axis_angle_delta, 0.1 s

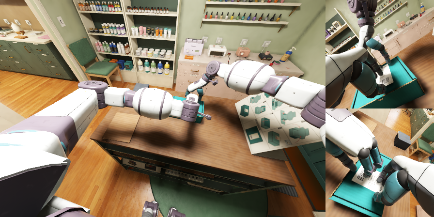R 718 -63 104, -11 -20 -97, 5 98 -20, 30, tips 22 33 153, 30 84 154, 6 82 154. L 636 -41 113, 34 0 -94, -94 1 -34, 28, tips 21 -31 153, 29 -79 155, 5 -79 154. Base. Head 14 49. Camera 110 19 660, 64 16 -75, 25 -97 0

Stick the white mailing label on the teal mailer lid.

right position: 0.0 0.0 -0.5; rotation: -0.56 0.82 0.15 0.6; gripper: 3.6; thumb: 0.0 0.0 0.0; index: -0.1 0.0 0.0; middle: 0.0 1.4 0.5
left position: -0.9 0.1 0.0; rotation: 0.34 -0.47 0.81 0.1; gripper: 2.3; thumb: 0.0 -0.4 0.0; index: 0.0 0.0 0.0; middle: 0.0 0.0 0.0
base: 0.0 0.0 0.0
head: -0.1 -0.1
